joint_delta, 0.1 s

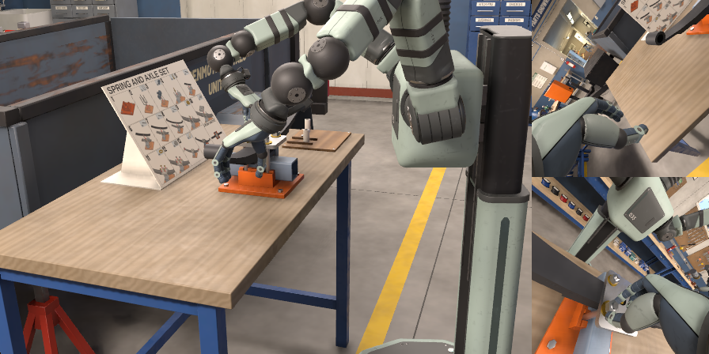R joints 130 17 26 78 0 -84 -127, 478 -138 944, -3 2 -100, -77 64 4, 6, tips 12 26 104, 13 52 105, 5 37 60, -8 34 53. L joints 168 10 -44 117 -36 -22 -38, 433 381 997, 0 -1 -100, -97 25 0, 40, tips 37 -22 103, 17 -75 105, 6 -75 107, -11 -74 102. Torso joints 635. Base. Camera 278 1467 1388, 10 -94 -34, -99 -10 -3

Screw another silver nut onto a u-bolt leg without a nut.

R539618556619579687667494t502519493i502484494m500500497r500500498 L501500499501500500499499t500500500i500501500m500501500r500499500 B500500500
